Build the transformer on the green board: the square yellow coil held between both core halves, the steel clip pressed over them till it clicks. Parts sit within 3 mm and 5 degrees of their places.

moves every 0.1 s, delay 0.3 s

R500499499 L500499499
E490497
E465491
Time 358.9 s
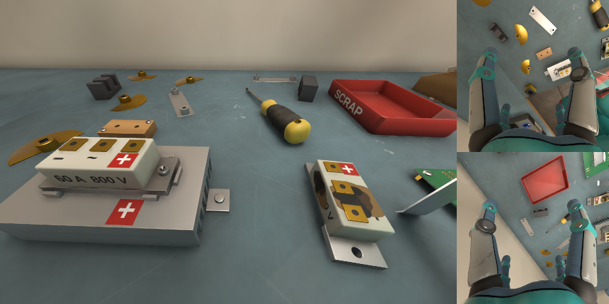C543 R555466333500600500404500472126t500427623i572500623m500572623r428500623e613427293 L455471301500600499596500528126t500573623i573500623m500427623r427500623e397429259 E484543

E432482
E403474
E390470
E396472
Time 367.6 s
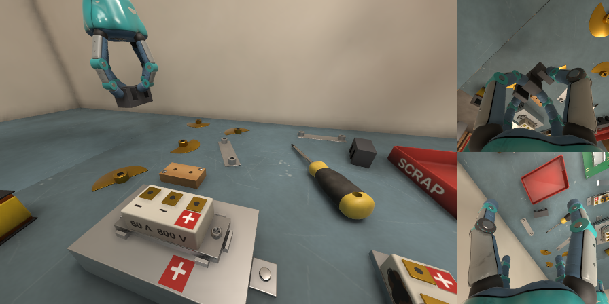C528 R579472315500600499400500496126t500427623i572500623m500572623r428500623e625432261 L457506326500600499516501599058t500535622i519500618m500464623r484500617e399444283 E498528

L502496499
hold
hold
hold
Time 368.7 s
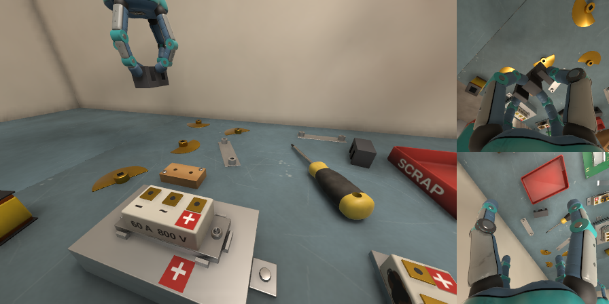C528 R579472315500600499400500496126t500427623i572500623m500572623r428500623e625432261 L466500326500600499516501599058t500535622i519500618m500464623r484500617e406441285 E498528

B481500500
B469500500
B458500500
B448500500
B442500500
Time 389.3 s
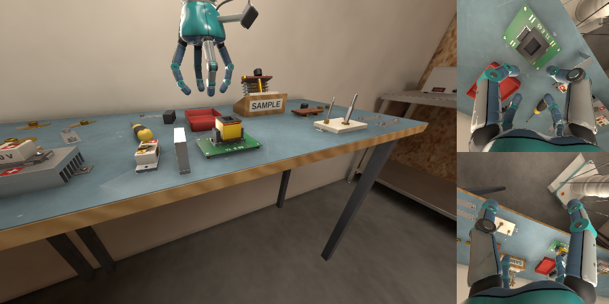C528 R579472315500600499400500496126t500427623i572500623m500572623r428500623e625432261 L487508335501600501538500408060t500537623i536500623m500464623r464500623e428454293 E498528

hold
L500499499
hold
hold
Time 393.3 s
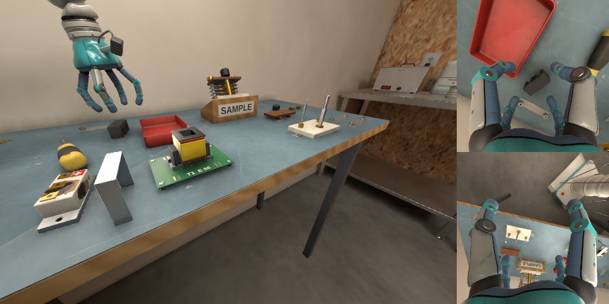C528 R579472315500600499400500496126t500427623i572500623m500572623r428500623e625432261 L430520347512599503530500405076t500544623i544500623m500455623r456500623e389463282 E498528

L499502500
hold
hold
L500507500
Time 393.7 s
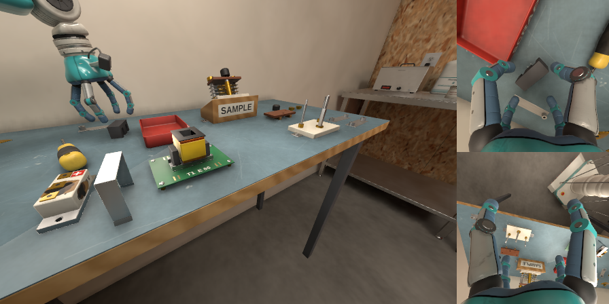C528 R579472315500600499400500496126t500427623i572500623m500572623r428500623e625432261 L424525348513599504529500404076t500544623i544500623m500455623r456500623e386467280 E498528

L501515500501501500500t500496500i496500500m500504500r504500500
L500517500t500488500i488500500m500512500r512500500
L500513500t500488500i488500500r512500500
L500507499t500498500i498500500m500502500r502500500
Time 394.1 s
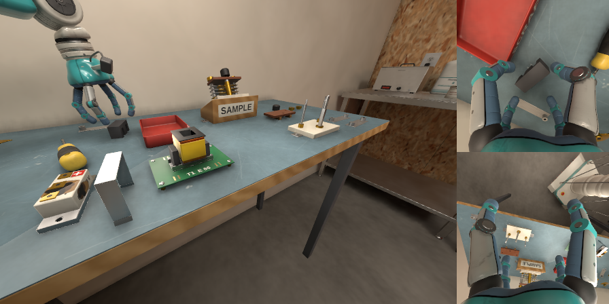C528 R579472315500600499400500496126t500427623i572500623m500572623r428500623e625432261 L424528348513599504529500404076t500544623i544500623m500455623r456500623e386468281 E498528

Lt500489496i484500495m500518495r516500495
Lt500473488i464500481m500540481r536500481
Lt500460477i452500464m500553463r548500464
Li463500473r534500474
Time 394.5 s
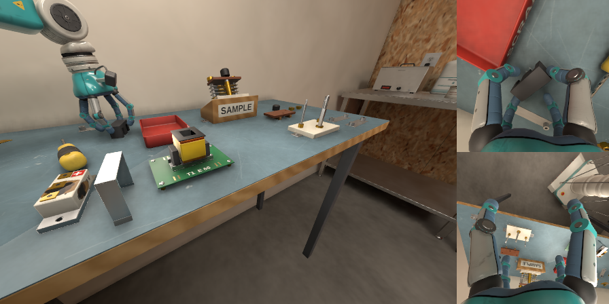C528 R579472315500600499400500496126t500427623i572500623m500572623r428500623e625432261 L424533349513599505528501404062t500537623i535500623m500461623r465500623e386471281 E498528

Lt500464480i467500477m500550467r520500488
Lt500466482i469500480m500547471r517500490
Lt500467484i471500483m500546474r516500492
L500494499t500469486i473500485m500544476r514500492
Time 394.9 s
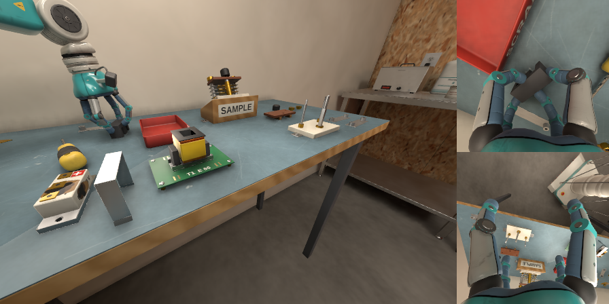C528 R579472315500600499400500496126t500427623i572500623m500572623r428500623e625432261 L424533349513599504528501404058t500535622i522500618m500464622r488500614e386471281 E498528

L500485499t500470486i474500485m500543477r513500492
L505472497500503500500t500471487i475500486m500542479r512500493e500485500
L512463492500507500500t500472488i477500487m500541480r511500494e501479499
L521462486500513500500i477500488m500540481r510500495
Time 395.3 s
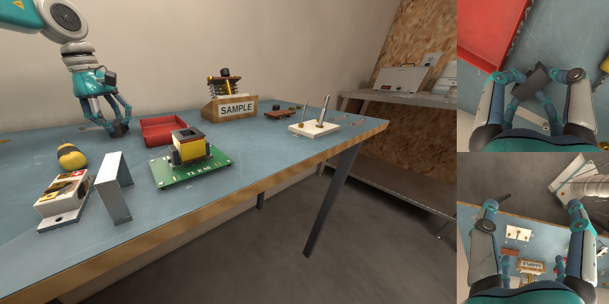C528 R579472315500600499400500496126t500427623i572500623m500572623r428500623e625432261 L424532348513599504528500404058t500535622i522500619m500463622r488500615e386471281 E498528

L530469479500519501500t500473489i478500488r509500495
L537478475501523501500
L540487472501526501500
L542492471500527501500t500474489i479500489
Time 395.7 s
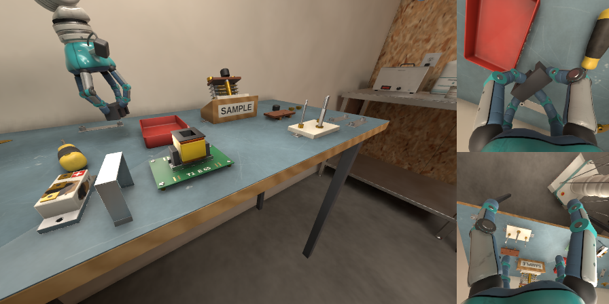C528 R579472315500600499400500496126t500427623i572500623m500572623r428500623e625432261 L431518344513599502514500401058t500535622i522500619m500463622r488500616e386463280 E498528

L543494472500527501500
L543495472501527501500
L542495471501526502500m501539481r508499495
L542495470500527502500
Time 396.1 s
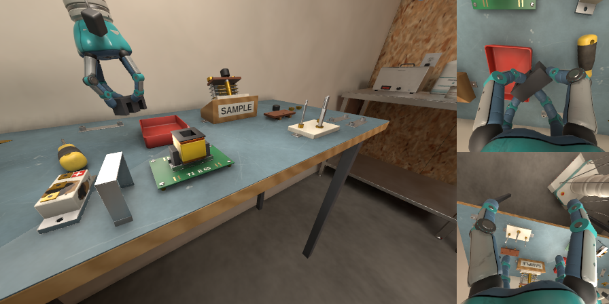C528 R579472315500600499400500496126t500427623i572500623m500572623r428500623e625432261 L448514333512599499476501403058t500535622i522500619m500463622r487500616e389460282 E498528

L542496471500527501500
L541497473500526501500e527497511
L539499474500524501500t500473488m501540480r509499495e528496510
L532501478500520501500
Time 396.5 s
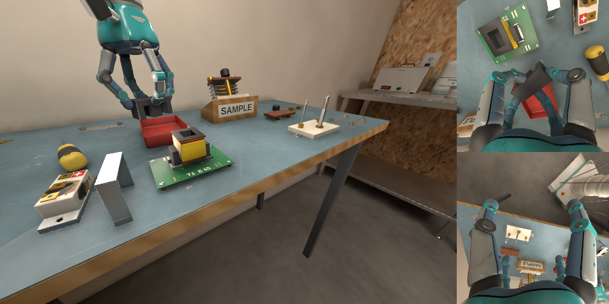C528 R579472315500600499400500496126t500427623i572500623m500572623r428500623e625432261 L466512321508600496440501420058t500535622i522500619m500463622r487500615e397460286 E498528

L520504486501513500500
L509504493501506500500
L503501497500502500500
Li478499489m501540480
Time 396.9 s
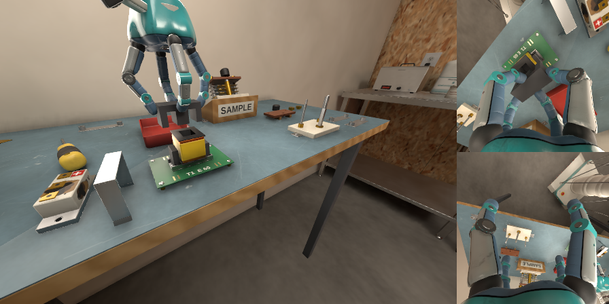C528 R579472315500600499400500496126t500427623i572500623m500572623r428500623e625432261 L481513311505600494417500444058t500535622i522500619m500463622r487500615e408458290 E498528

Li478499489m501540480
Li478499489m501540480
L500499499t500473489m501540480r509499496
L500501498i478499489m502540480r509499496
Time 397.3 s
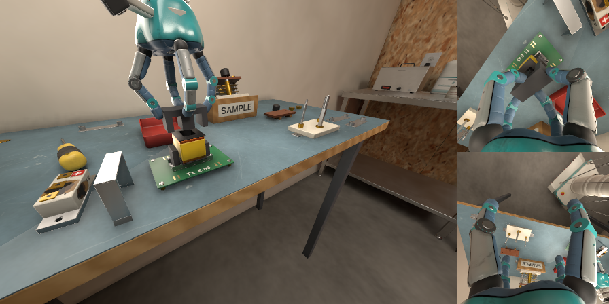C528 R579472315500600499400500496126t500427623i572500623m500572623r428500623e625432261 L482514310504600494415501447058t500535622i522500619m500463622r487500615e410459291 E498528

L500503498500500499500i478499488m502540480r509499495
L500504499i478499488m502540480r509499495
L500504499i479499489m502540481r509499496
L500503499i479499489m502539481r508499496
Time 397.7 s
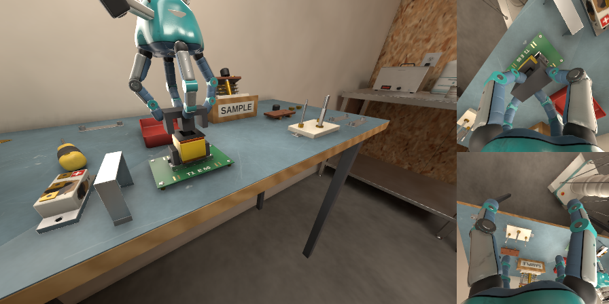C528 R579472315500600499400500496126t500427623i572500623m500572623r428500623e625432261 L482515310505600494415501447058t500535622i522500620m500463622r487500616e410459291 E498528

L500503499i479499489m502539481r508499496
L500503499i479499489m502539481r509499495
L500503499t500474489i479499489m502539481r508499495
L500503499i479499489m502539481r508499496
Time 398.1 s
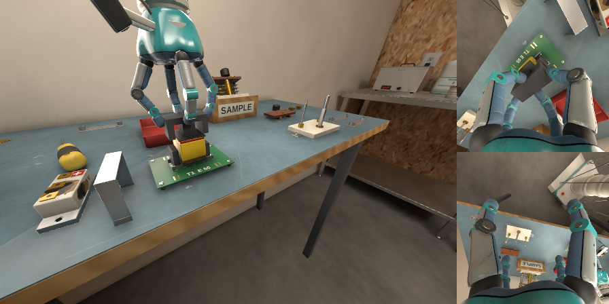C528 R579472315500600499400500496126t500427623i572500623m500572623r428500623e625432261 L482517310505600494415501447058t500535622i522500620m500463622r487500616e410461291 E498528

L500503499i479499489m502539481r508499496
L500503499i479499489m502539481r508499496
L500503499t500473489i479499489m502539481r509499496
L500503499i479499489m502539481r509499496
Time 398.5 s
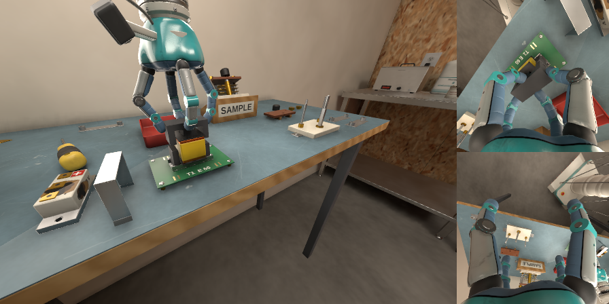C528 R579472315500600499400500496126t500427623i572500623m500572623r428500623e625432261 L482519310505600494415501447058t500535622i522500620m500463622r487500615e410462291 E498528

L500502499t500486496i489499495m501522493r504499498
Lt500501500i499500500m500501500r500500499
Lt500501500i501500500m500499500r499500500
L500497499t500502500i502500500m500498500r498500500
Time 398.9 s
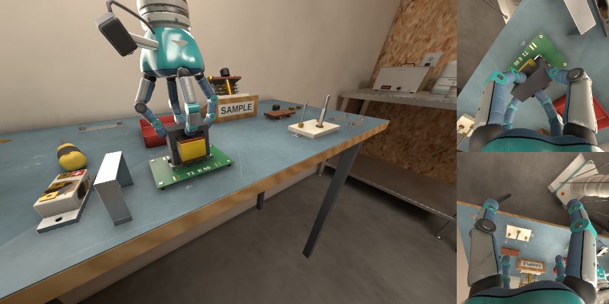C528 R579472315500600499400500496126t500427623i572500623m500572623r428500623e625432261 L482521310505600494415501447059t500535622i522500620m500463622r487500616e410463292 E498528

L500496499t500503500i503500500m500497500r497500501
L500496499t500507500i512500501m500493500r485500503
L500496499i515500502r478500505
Lt500502500i513500502m500498500r479500505
Lt500499501i508500502m500502501r485500504
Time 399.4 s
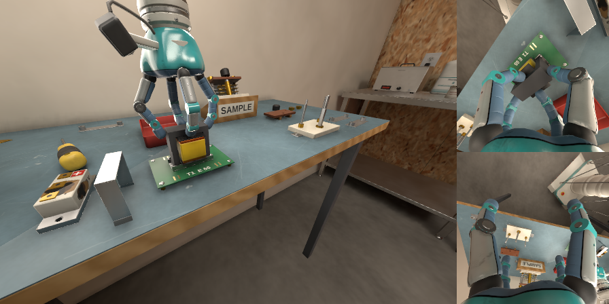C528 R579472315500600499400500496126t500427623i572500623m500572623r428500623e625432261 L482521310505600494415501447065t500539622i525500620m500460622r485500616e410463292 E498528

Li504500501
Lr495500501
Lt500501500i504500501m500499500r495500501
L500499499t500509502i515500501m500491502r484500501
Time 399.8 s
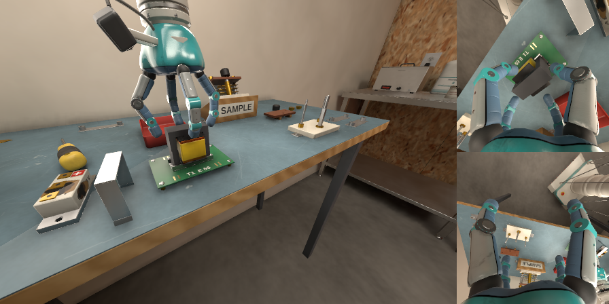C528 R579472315500600499400500496126t500427623i572500623m500572623r428500623e625432261 L482520310505600494415501447074t500543623i540500622m500456623r463500622e410463292 E498528

Lt500519502i532500499m500480502r468500499
Lt500523501i547500487m500474500r453500488
Lt500519499i535500488m500479498r465500488
Lt500512497i521500489r477500487
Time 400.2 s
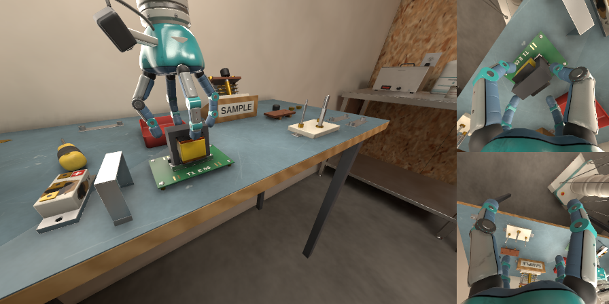C528 R579472315500600499400500496126t500427623i572500623m500572623r428500623e625432261 L482520310505600494415501447077t500545624i546500624m500455624r454500624e410463292 E498528

Lt500506498i511500492
Lm500498499r494500495
hold
L500493499t500490500m500508500
